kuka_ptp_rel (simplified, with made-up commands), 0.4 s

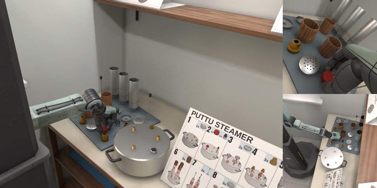R joints 99 4 85 20 -58 -35, 79 -509 28, 0 1 -100, 35 -94 0, 29, tips 20 29 149, 31 78 150, 8 77 150, -13 48 80. Torso joints 827. Base. Camera -671 78 752, 58 -65 -49, -73 -68 3

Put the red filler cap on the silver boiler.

PTP_REL {A1 0.70, A2 0.20, A3 3.91, A4 1.01, A5 -5.21, A6 -1.95}
GRIP(9.0)
SET_thumb({thumb_x 2.4, thumb_y 24.2, thumb_z -8.9})
SET_index({index_x -1.5, index_y -12.9, index_z -4.0})
SET_middle({middle_x 0.0, middle_y -11.5, middle_z -4.4})
SET_ring({ring_x 0.0, ring_y -0.4, ring_z -5.8})
